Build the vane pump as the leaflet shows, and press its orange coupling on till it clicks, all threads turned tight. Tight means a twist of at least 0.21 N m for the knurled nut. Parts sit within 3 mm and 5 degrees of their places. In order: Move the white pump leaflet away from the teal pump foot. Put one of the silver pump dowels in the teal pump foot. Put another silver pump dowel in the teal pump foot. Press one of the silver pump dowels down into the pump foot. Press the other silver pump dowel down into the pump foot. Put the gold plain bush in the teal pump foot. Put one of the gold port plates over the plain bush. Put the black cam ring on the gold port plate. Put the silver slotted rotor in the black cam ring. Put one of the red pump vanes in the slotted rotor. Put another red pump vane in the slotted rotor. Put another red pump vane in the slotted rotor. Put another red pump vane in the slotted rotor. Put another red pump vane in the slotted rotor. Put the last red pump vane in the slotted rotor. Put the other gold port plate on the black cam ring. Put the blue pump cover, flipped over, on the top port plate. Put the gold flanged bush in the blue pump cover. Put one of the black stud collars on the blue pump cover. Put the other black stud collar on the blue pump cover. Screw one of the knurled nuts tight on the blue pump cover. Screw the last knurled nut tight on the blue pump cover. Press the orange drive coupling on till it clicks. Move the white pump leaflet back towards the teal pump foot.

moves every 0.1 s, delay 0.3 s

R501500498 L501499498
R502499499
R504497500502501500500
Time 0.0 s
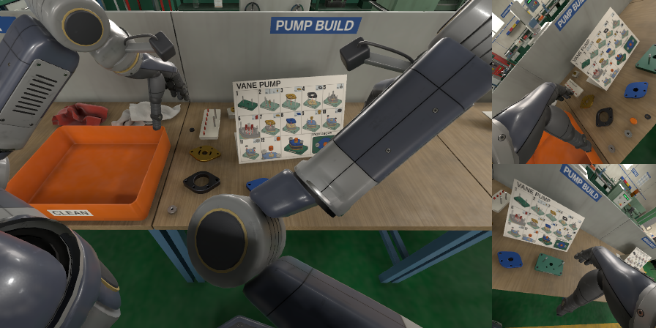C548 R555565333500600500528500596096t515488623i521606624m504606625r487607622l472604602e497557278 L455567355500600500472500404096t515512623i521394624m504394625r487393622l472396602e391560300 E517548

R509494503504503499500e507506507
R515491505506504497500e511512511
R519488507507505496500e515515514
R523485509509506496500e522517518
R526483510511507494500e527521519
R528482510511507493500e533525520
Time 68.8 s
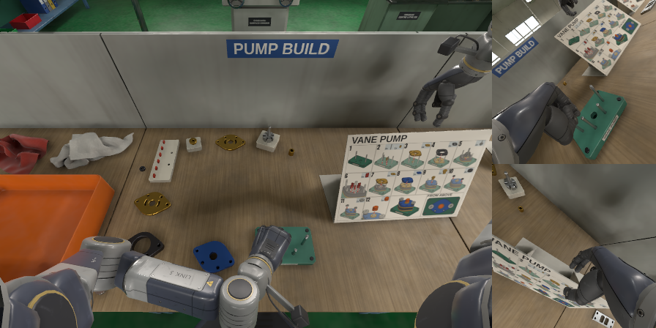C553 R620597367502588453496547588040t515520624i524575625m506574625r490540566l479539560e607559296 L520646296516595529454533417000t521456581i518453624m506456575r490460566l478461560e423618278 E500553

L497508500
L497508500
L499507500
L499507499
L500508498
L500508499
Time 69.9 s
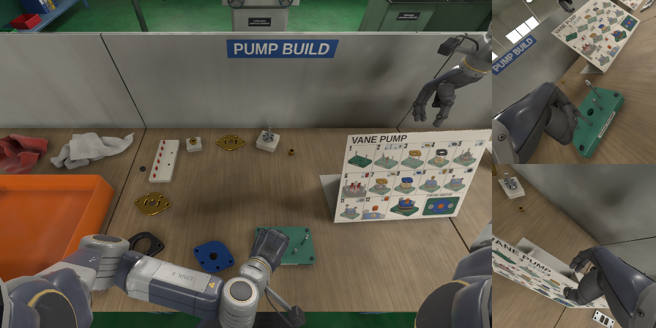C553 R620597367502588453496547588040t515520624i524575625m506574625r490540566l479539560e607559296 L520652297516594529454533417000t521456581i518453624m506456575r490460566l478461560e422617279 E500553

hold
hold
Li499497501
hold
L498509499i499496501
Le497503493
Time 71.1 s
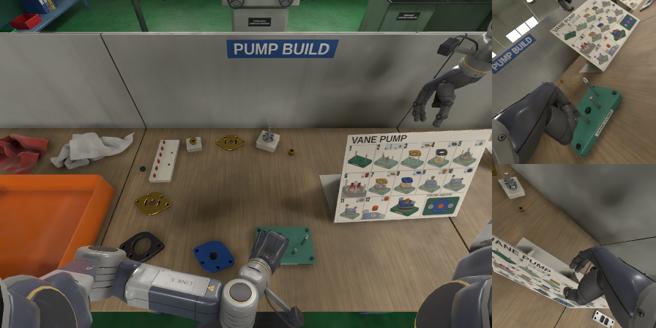C553 R620597367502588453496547588040t515520624i524575625m506574625r490540566l479539560e607559296 L520654297517594529455534418000t521457581i517453624m506456575r490460566l478461560e421620273 E500553

R487482504502503499500 L485480506498500501500e488495502
R472491508505505499500 L471474509497500502500i500502500e476485511
R461508511507507498500 L456478513496500503500i500503499e460473516
R456527514508509498500 L444486517495500503500e446460514
R453537516508510498500 L438490519493500504500i500501500e440450506
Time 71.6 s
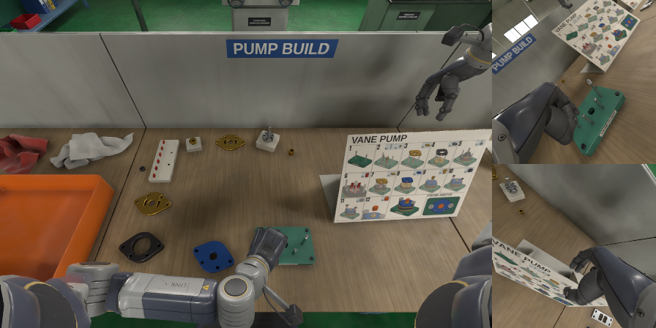C553 R619592368502588453497547588040t515520624i524575625m506574625r490540566l479539560e606556296 L518651297516595528454532417000t521456581i517449626m506456575r490460566l478461560e418621267 E500553

R452539516509510498500 L437490520493500504500e441441497
R451539515509510498500 L437490520493500504500
R451538515509510498500e486524506 L437490519493500504500
R452538516509509498500e483522508 L439490519493500504500
R453538516509509498500e479522510 L440491519494500504500
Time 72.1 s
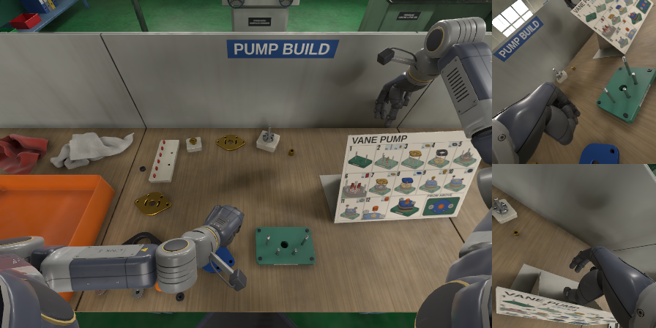C553 R594606377499595468515532593040t515520624i524575625m506574625r490540566l479539560e605571295 L487642306510598517452520414000t521456581i517453624m506456575r490460566l478461560e390597271 E500553

R452539516509510498500e475520512 L447492517494500504500
R452539516509510498500e472517514 L456493514495500503500
R454538515509510498500 L467494511497500502500
R456536515509509498500 L476496507498500501500e505466500
R463534512508508498500 L486497503498500501500e504482501
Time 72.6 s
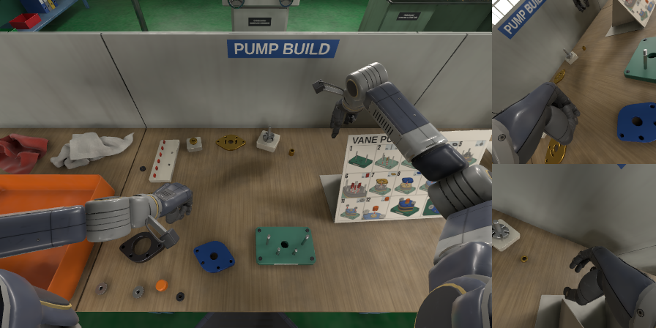C553 R567628386498599484533516593040t515520624i524575625m506574625r490540566l479539560e595584299 L454637316503600504451505413000t521456581i517452625m506456575r490460566l478461560e374554263 E500553

R472531508506506499500 Le502494502
R484526505504504500500 L500500499
R494520502
R499512499
R500505498500500500500
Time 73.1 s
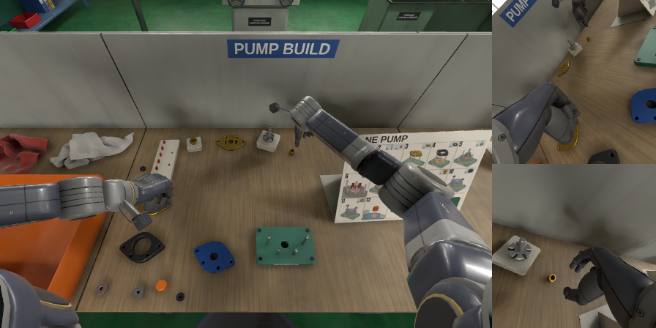C553 R545648394500600498547502588040t515520624i524575625m506574625r490540566l479539560e579591306 L443635320501600500451500413000t521456581i517452625m506456575r490460566l478461560e376538262 E500553

R501500499
hold
hold
hold
L501499499
R502499499 L502499499
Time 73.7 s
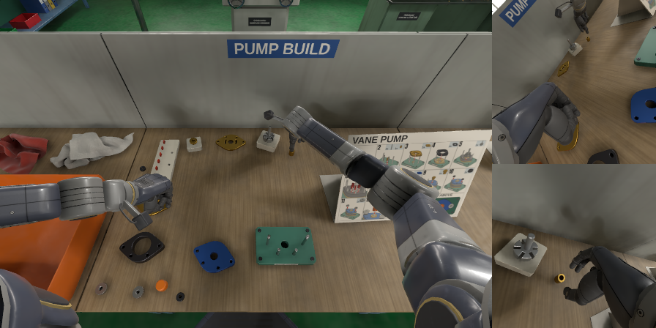C553 R543654395500600500549500587040t515520624i524575625m506574625r490540566l479539560e575593306 L443635320500600500451500413000t521456581i517452625m506456575r490460566l478461560e375538262 E500553

hold
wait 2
R500509502
R499518505
R499521504
R499519503
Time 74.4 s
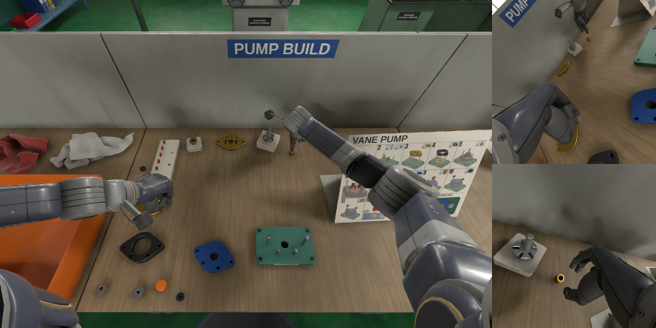C553 R544654395500600500549500587040t515520624i524575625m506574625r490540566l479539560e575593306 L443635320500600500451500413000t521456581i517452625m506456575r490460566l478461560e375538262 E500553

R500517501501500500500
R501514499
R501508499
hold
hold
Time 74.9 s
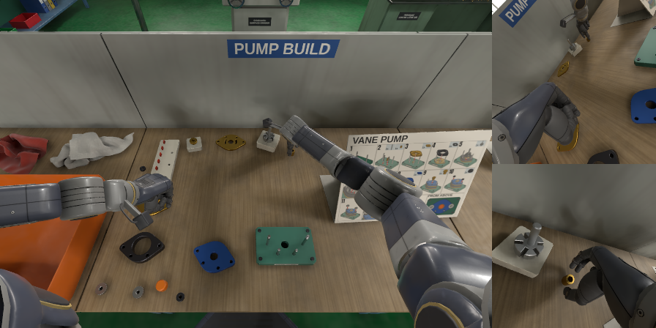C553 R543664397500600500549500587040t515520624i524575625m506574625r490540566l479539560e569595307 L443635320500600500451500413000t521456581i517452625m506456575r490460566l478461560e375538262 E500553

hold
Rt500505500i500496500m500495500
hold
Rt500505500i500496500m500495500
Rt500504500i500496500m500495500
Rt500504500i500496500m500495500
Rt500504500i500496500m500495500
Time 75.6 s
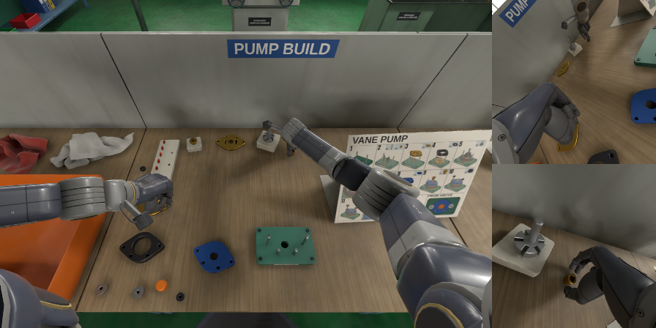C553 R543666398500600500549500587033t515523624i524572625m506570625r490540566l479539560e568596306 L443635320500600500451500413000t521456581i517452625m506456575r490460566l478461560e375538262 E500553

Rt500504500i500496500m500495500
Rt500504500i500496500m500495500
Rt500504500i500495500m500495500
Rt500499500i500495500m501500500
Ri500495500
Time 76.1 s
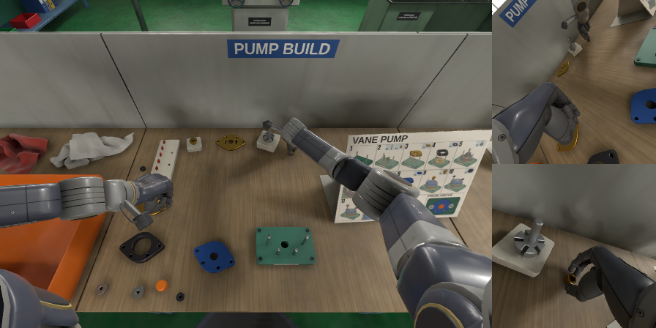C553 R543666398500600500549500587022t515528624i524566625m506564625r490540566l479539560e568596306 L443635320500600500451500413000t521456581i517452625m506456575r490460566l478461560e375538262 E500553

Rt500505499i500499500m500497499
Rt501513497i499498499m499494498r500500498l500501498
Rt501513497r500500497l501500497
Rt501513496i499496498m500494497r500500497l501500497
Ri499494498r500500497l501500497
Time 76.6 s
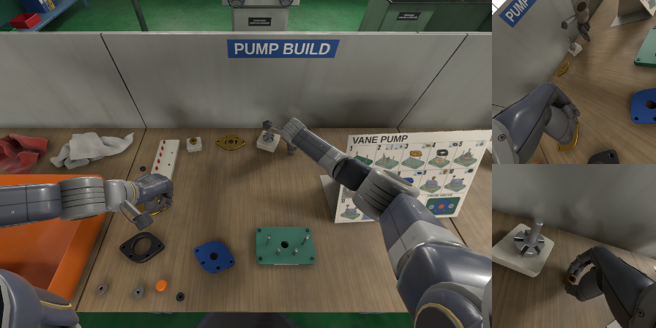C553 R543666398500600500549500587017t515529625i524560626m507561625r490540566l479539560e568596306 L443635320500600500451500413000t521456581i517452625m506456575r490460566l478461560e375538262 E500553

Rr500500497
Rm500493498r500500497l500500498
R501497498r500500497l500500498
R501495498
R501492498t500511497m499493497r500501497l500501498
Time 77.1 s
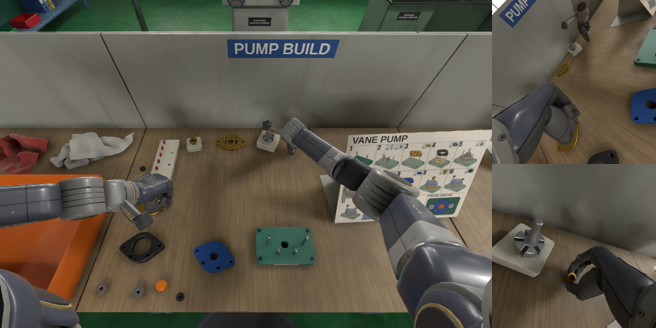C553 R543666398500600500549500587014t515532624i524561625m506560625r490540561l479539555e568596306 L443635320500600500451500413000t521456581i517452625m506456575r490460566l478461560e375538262 E500553

R500489498
R500486499e504493503
R501484499r500501499l500501499
R501486499
hold
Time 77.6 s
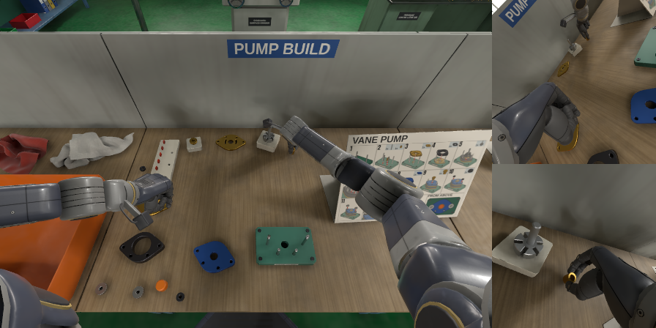C553 R543664397500600500549500587014t515532624i524561625m506560626r490541557l479540552e570595306 L443635320500600500451500413000t521456581i517452625m506456575r490460566l478461560e375538262 E500553

Rr499501499l500501499
hold
hold
hold
Le497508496
Le495514492
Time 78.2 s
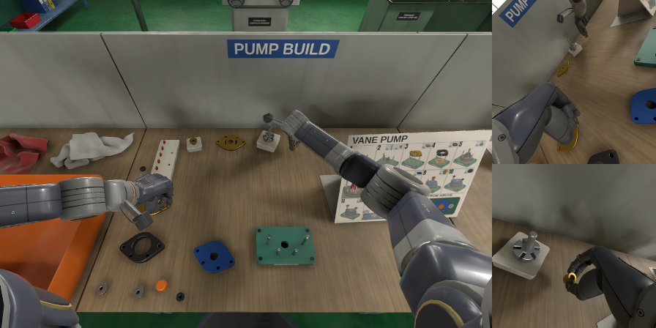C553 R543659397500600500549500587014t515532624i524561625m506560626r490542556l478542551e572593307 L443635320500600500451500413000t521456581i517452625m506456575r490460566l478461560e375539262 E500553

hold
hold
L501499499
hold
hold
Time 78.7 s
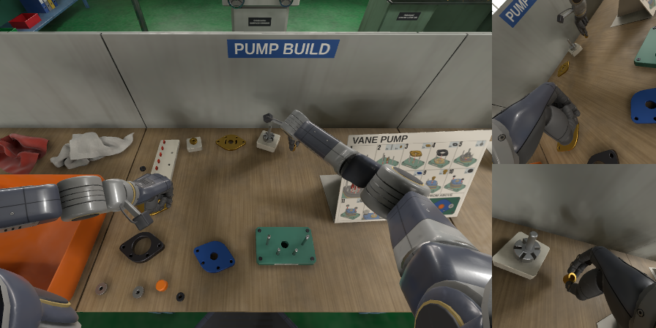C553 R543659397500600500549500587014t515532624i524561625m506560626r489542556l478542551e572593307 L443635320500600500451500413000t521456581i517452625m506456575r490460566l478461560e374542260 E500553

hold
B496500500
B485498500
B474497500
B473497501
Rt499511497r500501500 B483498500
hold
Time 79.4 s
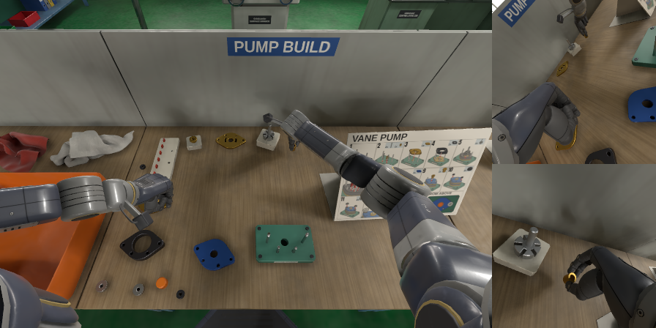C554 R543659396500600500549500587014t515532624i524561625m506560626r489542556l478542551e572593306 L443635318501600499451499413000t521456581i517452625m506456575r490460566l478461560e374542259 E500553

hold
hold
L500501501500500500500
hold
hold
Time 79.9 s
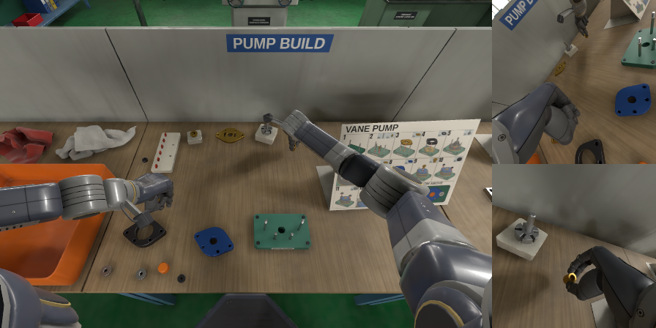C553 R543659398500600500549500587014t514532624i524560625m506560626r490543556l478542550e571593307 L443635320500600500451500413000t521456581i517452625m506456575r490460566l478461560e374542260 E500553

hold
hold
hold
R498499489500498500500
R495496474500496500500
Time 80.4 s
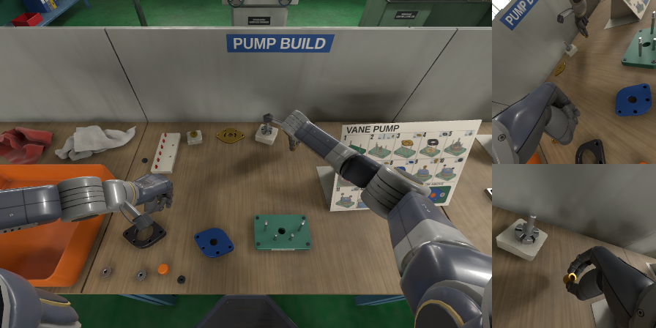C553 R543658397500600500549500587014t514532624i524560625m506560626r490543556l478542550e572593308 L443635320500600500451500413000t521456581i517452625m506456575r490460566l478461560e374542260 E500553

R493495461500494500500
R491495453500492500500t501513496i499494498m500492496e526515474
R489495445500490500500t501515496i499493498m500491496e527516469
R487494439499488500500t501516495i499492497e526517464
R486494435499488500500m500491496e522516463
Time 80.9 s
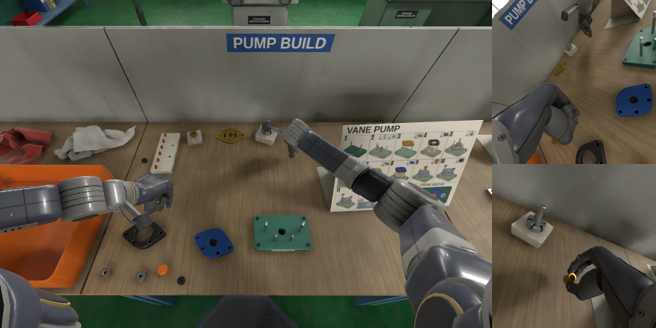C553 R541657385500600500542500591014t514532624i524560625m506560625r490543556l478542550e579598301 L443635319500600500451500413000t521456581i517452625m506456575r490460566l478461560e374542260 E500553

R486494434499488500500e519513463
R485494433499488500500e517510464
R485494433499488500500e516506466
R486495435499488500500e516502471
R487496439499488500500e515497477
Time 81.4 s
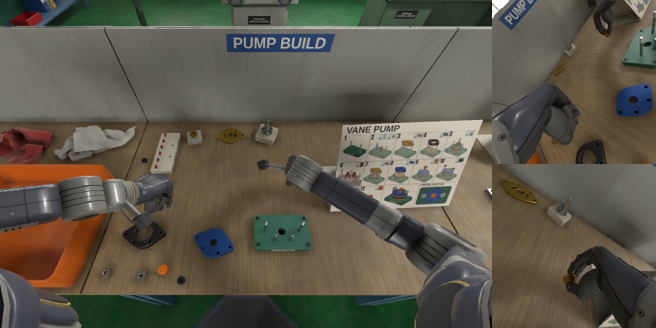C553 R535654354500600501524499597013t514532624i524560625m506560625r490543556l478542550e593607281 L443635320500600500451500413000t521456581i517452625m506456575r490460566l478461560e374542260 E500553

R489499447499490500500e513495484
R492504458499492500500
R495512474
R498516489499498500500
R500511496
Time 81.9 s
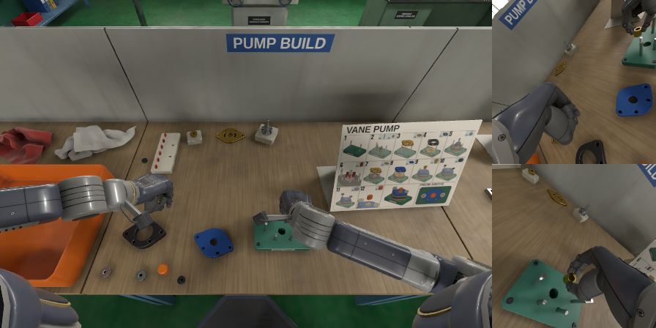C553 R527652321499600501503499600013t514532624i524560625m506560625r490543556l478542550e601607266 L443635320500600500451500413000t521456581i517452625m506456575r490460566l478461560e374542260 E500553

hold
Rt502517495
R500500499
R500501499
R501506499500500499500
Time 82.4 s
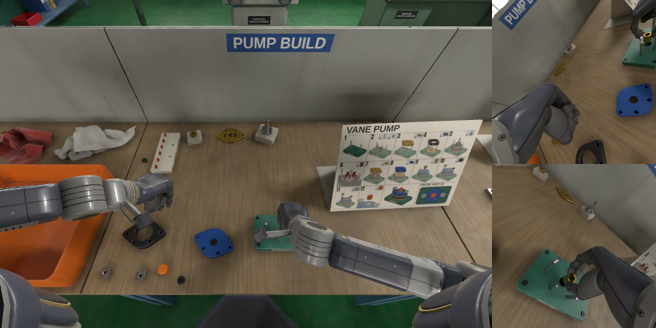C553 R526657314499600500498500600013t514532624i524560625m506560625r490543556l478542550e603606264 L443635320500600500451500413000t521456581i517452625m506456575r490460566l478461560e374542260 E500553

R501510499
R501508499
R501505500
R501503499
R500503499
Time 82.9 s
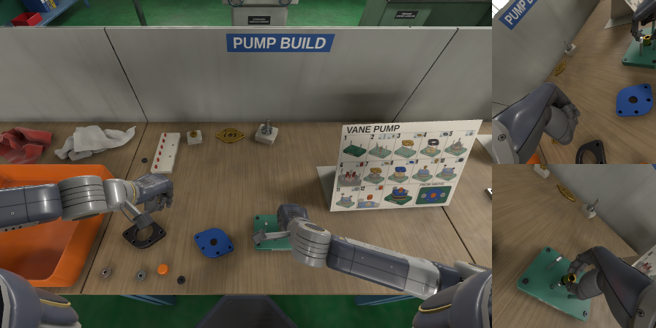C553 R526660314500600500498500600013t515532624i524560625m506560625r490543556l478542550e603607264 L443635320500600500451500413000t521456581i517452625m506456575r490460566l478461560e374542260 E500553

R500503499
R500503499
R501503499
R501503499
hold
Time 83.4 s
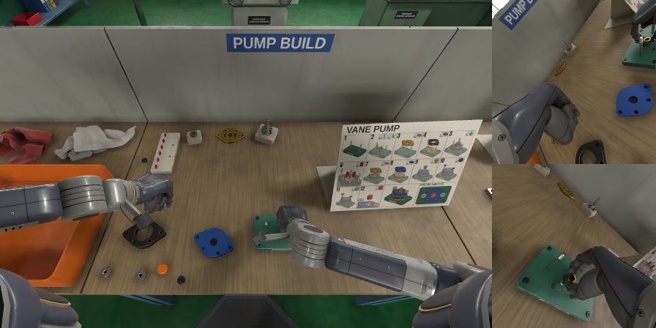C553 R526662314500600500498500600013t515532624i524560625m506560625r490543556l478542550e602607264 L443635320500600500451500413000t521456581i517452625m506456575r490460566l478461560e374542260 E500553

Rt502514495i498494498m500492496
Rt502511497i498495499m500493497
hold
Rt500512497
Lt500499508i499491503
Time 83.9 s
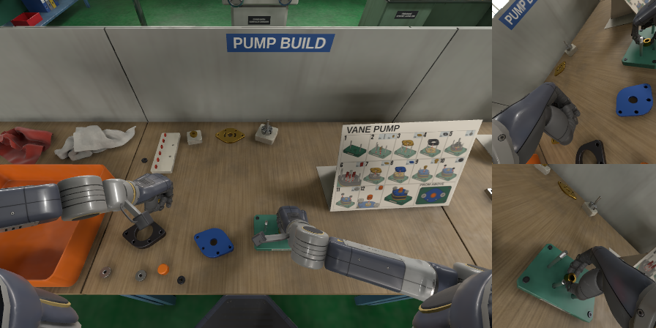C553 R526663314500600500498500600013t515532624i524560625m507559625r490543556l478542550e603607264 L443635320500600500451500413000t521456581i517452625m506456575r490460566l478461560e374542260 E500553

Lt498508529i497472504
Lt496532542i498455502
Lt495551532i499455497l501500500
Lt497545512i501470495
Lt499526499
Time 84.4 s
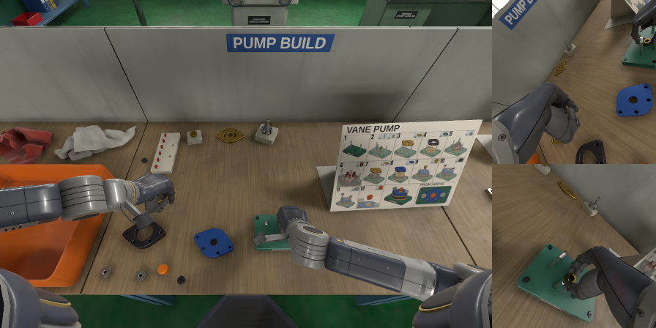C553 R526663314500600500498500600014t516531625i523560625m507559625r490543556l478542550e603607264 L443635320500600500451500413000t519459602i515433628m506456575r490460566l478461560e374542260 E500553

hold
hold
Rt500509498i499496499m500495498 L494502505500497500500t500494501i500504501
Rt500503499i500499499m500498499 L486505512500494500500t499495501
Rt500499500i500501500m500501500 L479508518500492500500t499495501i499505501
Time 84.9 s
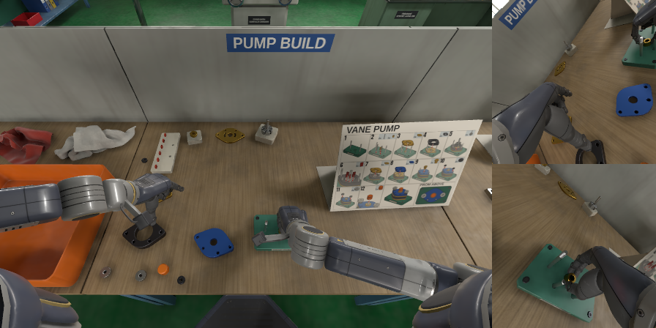C553 R526663314500600500498500600014t516531625i523560625m507559625r490543556l478542550e603607264 L443635320500600500451500413071t515512623i516394624m506456575r490460566l479461560e374542260 E500553

Rt500498500i500502500m500502500 L474511523500490500500t500496501i500506502m500500499r500500499
Rt500497500i500503500m500503500 L468513529501487500500t500499500i500502500
R500498499t500496500i500504500m500504500 L464515532501485500500
R500489499t500493500i500508500m500510500r500498504l501498504 L463515533500485501500i500497499
R500477499i500507500r500499504l500499503 L466515531500486501500m500500501e503511514
